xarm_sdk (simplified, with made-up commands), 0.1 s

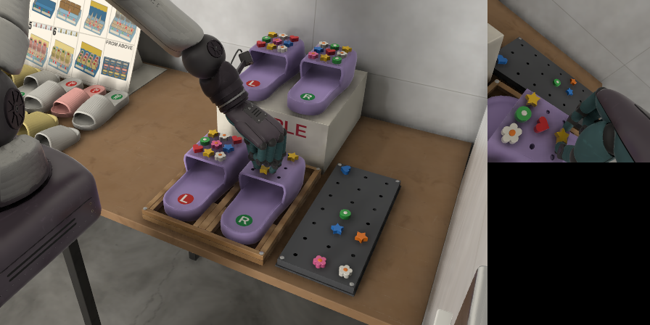R 460 -200 89, 0 -4 -100, -3 -100 4, 9, tips 15 29 125, 16 62 126, 7 44 69, -10 41 60, -22 40 55. Base. Camera -232 -516 656, 71 37 -59, 46 -89 0
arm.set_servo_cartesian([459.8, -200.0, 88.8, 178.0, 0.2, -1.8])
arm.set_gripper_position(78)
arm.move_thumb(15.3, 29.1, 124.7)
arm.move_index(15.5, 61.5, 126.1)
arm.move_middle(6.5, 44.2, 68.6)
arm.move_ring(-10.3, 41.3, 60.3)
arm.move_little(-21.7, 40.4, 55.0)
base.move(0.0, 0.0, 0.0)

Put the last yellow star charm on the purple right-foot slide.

arm.set_servo_cartesian([459.6, -200.0, 84.6, 178.0, 0.2, -1.8])
arm.set_gripper_position(0)
arm.move_thumb(15.4, 34.1, 123.3)
arm.move_index(16.2, 56.9, 124.5)
arm.move_middle(6.4, 44.1, 69.2)
arm.move_ring(-10.5, 41.5, 60.1)
arm.move_little(-21.4, 40.4, 54.9)
base.move(0.1, 0.2, 0.0)
